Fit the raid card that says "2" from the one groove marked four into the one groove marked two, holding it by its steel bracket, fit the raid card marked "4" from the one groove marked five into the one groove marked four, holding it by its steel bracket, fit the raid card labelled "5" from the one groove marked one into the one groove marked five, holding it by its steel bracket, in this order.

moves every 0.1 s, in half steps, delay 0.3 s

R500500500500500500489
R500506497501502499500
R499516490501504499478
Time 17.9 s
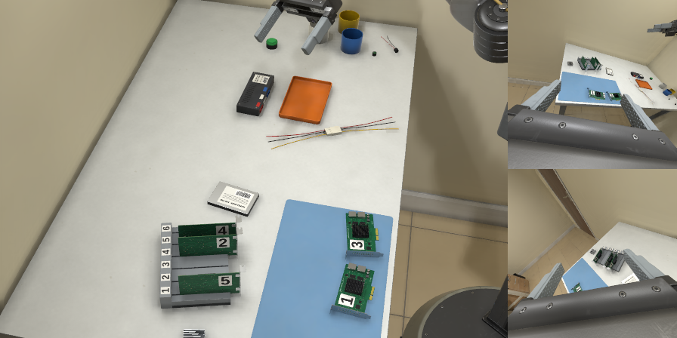C545 R512690526446545428430524567110e583674626 L597717405418535545544487589110e701727354

R496536479504510496500
R492558466509514492489
R490576455512520489500
R487590449513524488489
R487598446513526488500
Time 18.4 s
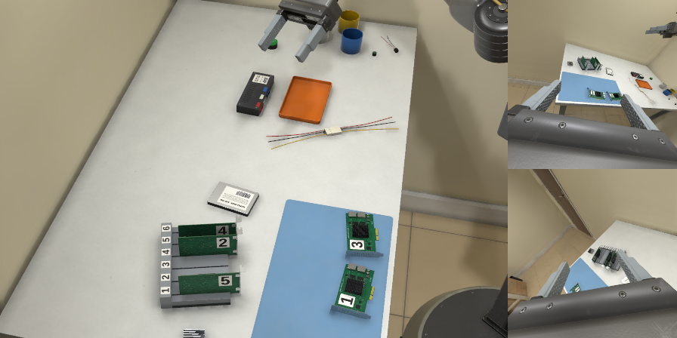C545 R511695524444547432434524571081e580674625 L597717405418535545544487589110e701727354

R488600445513526488489
R488584453512522489500e384590381
R492562463509518492500e423542405
R495546472509514495500e449496432
R499542476509512495500e463476444 Le500500500
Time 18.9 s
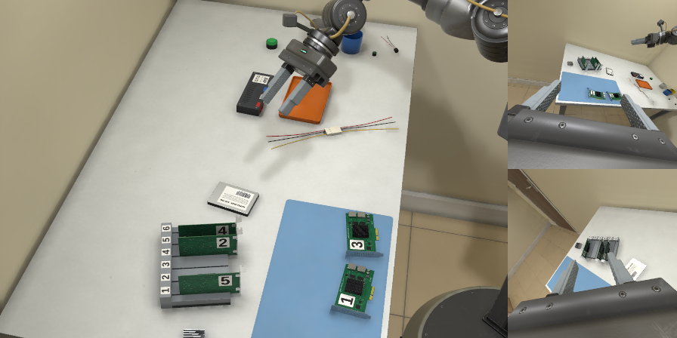C545 R508720509438561451453522586055e547691602 L597717405418535545544487589110e701727354

R495548474507514493489e463468441
R492560466509516492500e458464424
R491572462510520490489e455464404
R491582456512522489500e454468389
R490590455513524488489e459476379
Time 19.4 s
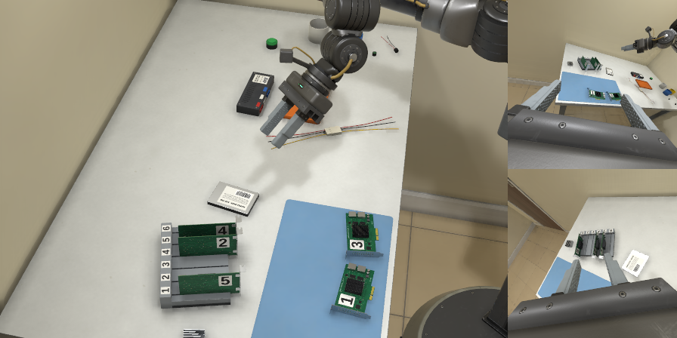C545 R506732502436567463466519592044e536687586 L597717405418535545544487589110e701727354

R487596452513522488500e466476375
R484602454514522489500e476482374
R478594460511518492500e485486389
R475582466509514492500e492502414
R478562480504510493500e495512449
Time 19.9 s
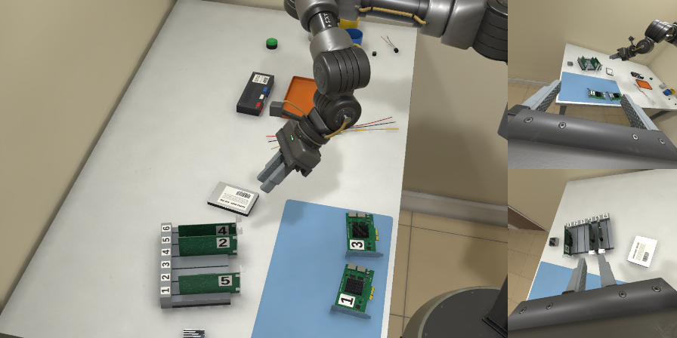C545 R502755490438577482486511598022e526681556 L597717405418535545544487589110e701727354

R485542490
R492520497
R497510500500500500500
R500504500
hold
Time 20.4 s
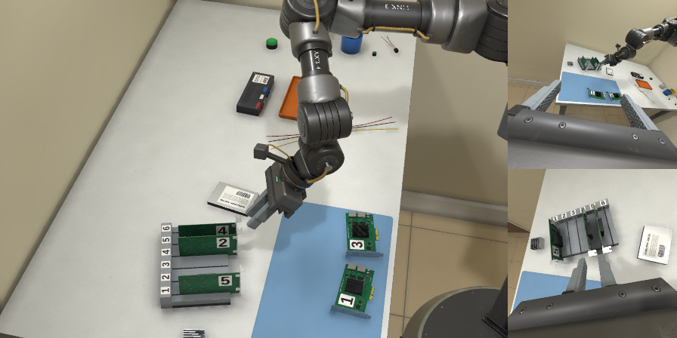C545 R497768485440580490494508600022e525682543 L597717405418535545544487589110e701727354

hold
hold
hold
hold
R493508498
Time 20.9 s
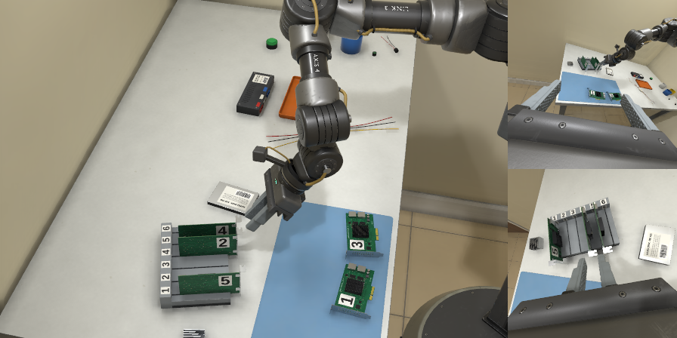C545 R497769485440580490494508600022e525683543 L597717405418535545544487589110e701727354

R487518498
R480526497
R477528497
R477530497
R480528497
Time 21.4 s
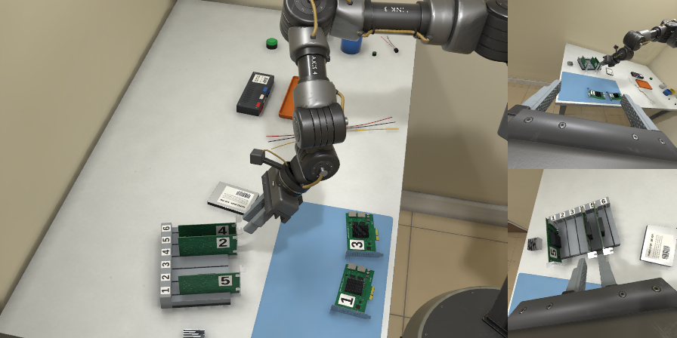C545 R496772485440580490494508600022e525684543 L597717405418535545544487589110e701727354

R484524498
R489516500
R494508500
hold
hold
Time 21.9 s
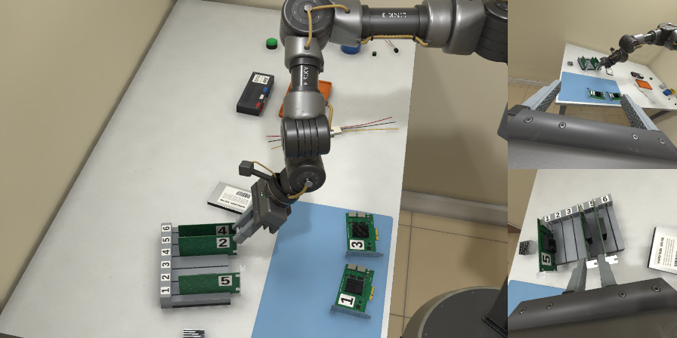C545 R490778484440580490494508600022e525689543 L597717405418535545544487589110e701727354

R501498499500500500487
R500500500
hold
hold
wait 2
R500494500
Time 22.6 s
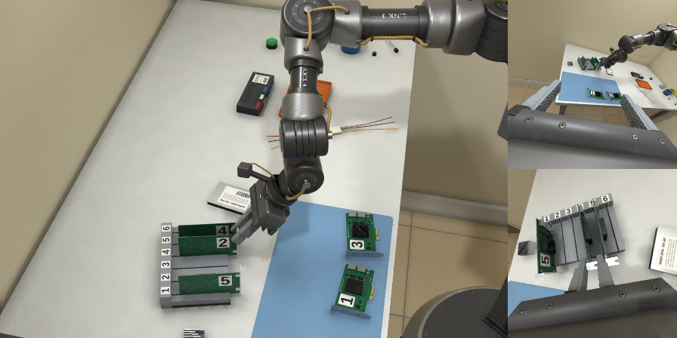C545 R490779484440580490494508600018e525690543 L597717405418535545544487589110e701727354

R500486500
R500476500501500501500
R501470499
R500466489
R502464476
R504476458
R504488444
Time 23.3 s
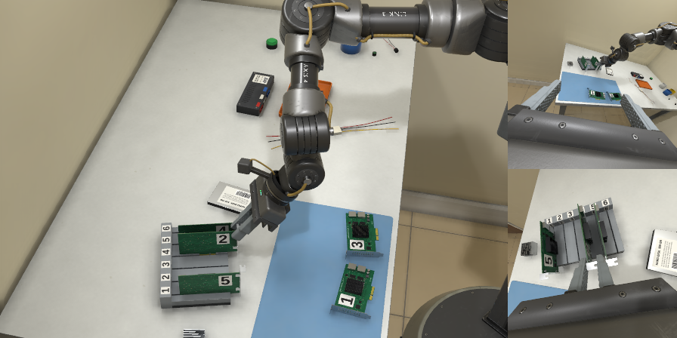C545 R490775484440580491494507600017e525688543 L597717405418535545544487589110e701727354

R504502441e503498434
R505506445
R505512462
R503516480
R500516494
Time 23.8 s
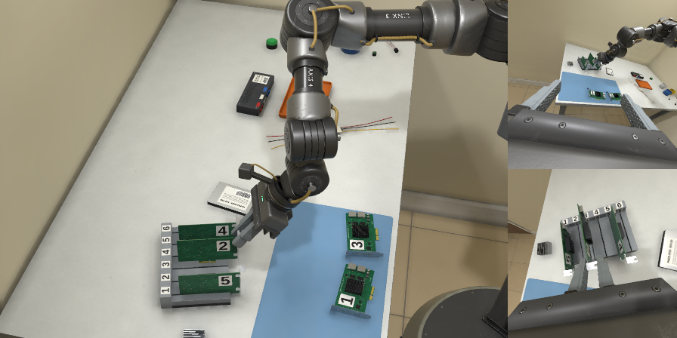C545 R491771474440580491494507600017e525685533 L597717405418535545544487589110e701727354

R499510499
hold
hold
hold
R501502501
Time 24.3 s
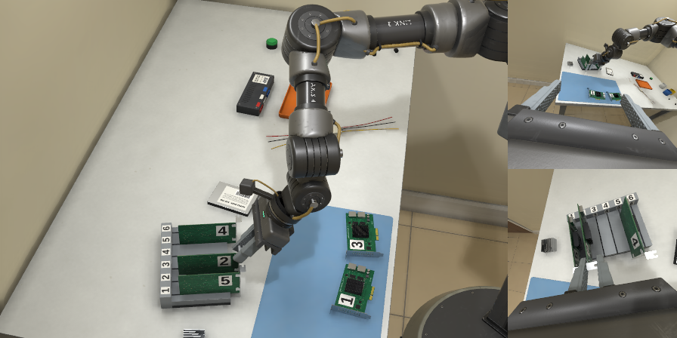C545 R491774468440579491494507600017e526687527 L597717405418535545544487589110e701727354

R500506503
R500508503
R500508500
R500512500
R500514500
R500514500
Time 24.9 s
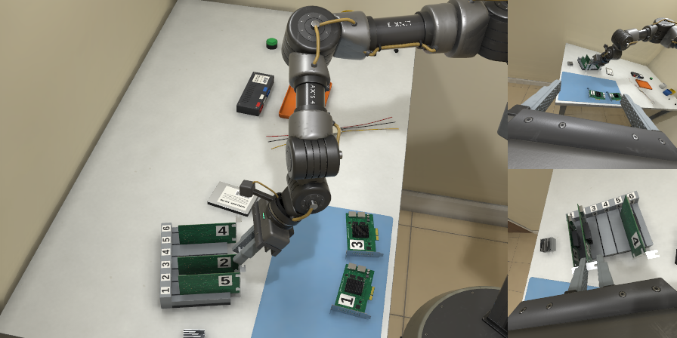C545 R491775468440579491494507600017e526688527 L597717405418535545544487589110e701727354

R500510500
R500508500
R500504500
hold
hold
